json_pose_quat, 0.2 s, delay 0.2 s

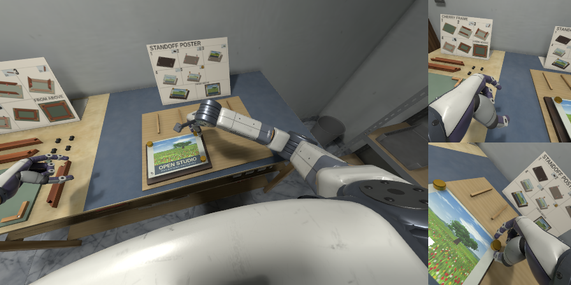R 533 -42 68, 0 0 -100, 96 28 0, 16, tips 8 24 125, 24 65 126, 6 45 69, -10 42 62, -21 41 56. L 428 401 150, 28 -58 -77, -90 -44 0, 38, tips 11 -9 124, 21 -88 125, 5 -36 72, -9 -34 63, -20 -35 59. Base. Head -15 56. Camera 118 -18 584, 54 -14 -83, -26 -97 0
{"right": {"position": [0.533, -0.042, 0.068], "rotation": [0.001, -0.600, -0.800, 0.000], "gripper": 0.016, "thumb": [0.008, 0.024, 0.125], "index": [0.024, 0.065, 0.126], "middle": [0.006, 0.045, 0.069], "ring": [-0.010, 0.042, 0.062], "little": [-0.021, 0.041, 0.056]}, "left": {"position": [0.428, 0.401, 0.150], "rotation": [0.181, 0.797, -0.497, 0.291], "gripper": 0.038, "thumb": [0.011, -0.009, 0.124], "index": [0.021, -0.088, 0.125], "middle": [0.005, -0.036, 0.072], "ring": [-0.009, -0.034, 0.063], "little": [-0.020, -0.035, 0.059]}, "base": [0.000, 0.000, 0.000], "head": [-0.262, 0.979]}

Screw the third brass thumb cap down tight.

{"right": {"gripper": 0.000, "thumb": [0.008, 0.040, 0.124], "index": [0.025, 0.050, 0.123], "middle": [0.006, 0.045, 0.068], "ring": [-0.010, 0.041, 0.062], "little": [-0.021, 0.041, 0.055]}, "left": {"gripper": 0.037, "index": [0.022, -0.087, 0.125], "ring": [-0.009, -0.034, 0.064]}}
